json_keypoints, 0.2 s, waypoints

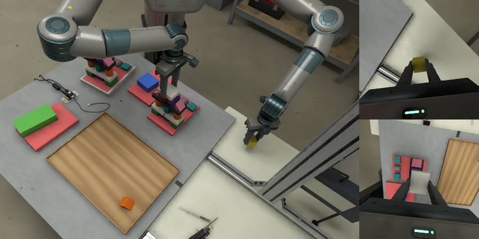R 435 -81 239, 0 -1 -100, 63 -78 0, 57. L 632 273 66, 1 0 -100, 5 100 0, 38. Base. Camera 1087 -263 1015, -53 21 -82, 21 97 11
{"right": {"points": [434.5, -80.6, 358.7, 410.4, -51.5, 238.5, 458.7, -111.1, 238.8]}, "left": {"points": [631.0, 272.1, 186.2, 633.0, 301.3, 66.4, 630.2, 243.7, 66.1]}, "base": [0.0, 0.0, 0.000]}

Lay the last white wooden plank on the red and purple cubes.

{"right": {"points": [422.7, -67.9, 354.9, 401.2, -42.3, 234.9, 443.3, -94.1, 234.9]}, "left": {"points": [630.9, 271.8, 186.4, 632.1, 282.3, 66.5, 631.1, 262.4, 66.4]}, "base": [0.1, 0.0, 0.000]}
